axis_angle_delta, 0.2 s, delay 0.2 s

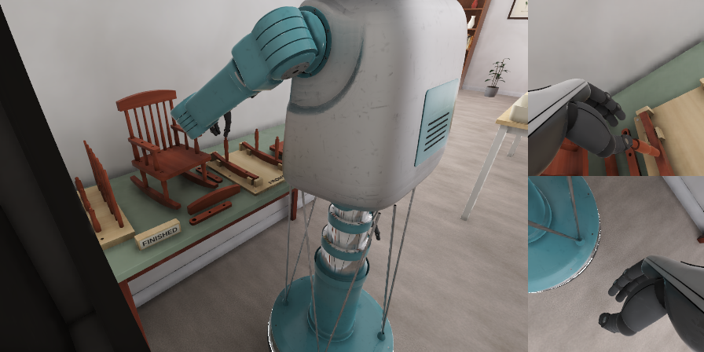R 31 -301 465, -67 -6 -74, 74 7 -67, 30, tips 15 24 124, 21 69 125, 4 69 125. L 543 60 879, 0 0 -100, -96 -27 0, 24, tips 15 -27 124, 24 -66 125, 7 -67 125. Base. Camera -312 638 1260, 64 -60 -49, -68 -73 0

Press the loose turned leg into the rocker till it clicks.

right gripper: 3.0; thumb: 0.0 0.0 0.0; index: 0.0 0.0 0.0; middle: 0.0 0.0 0.0
left position: 0.0 0.1 -1.0; rotation: 1.00 -0.06 -0.02 0.3; gripper: 2.5; thumb: 0.0 0.0 0.0; index: 0.0 0.0 0.0; middle: 0.0 0.0 0.0
